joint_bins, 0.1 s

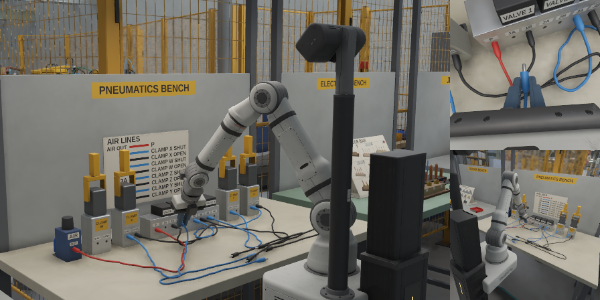R joints -19 27 115 -55 19 80, 621 133 82, 51 -11 -85, -20 -98 1, 12. Torso joints 479. Base. Camera -955 1321 633, 74 -65 -15, -66 -75 0

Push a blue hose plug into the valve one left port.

132 133 124 132 119 111 0 128 128 128 128
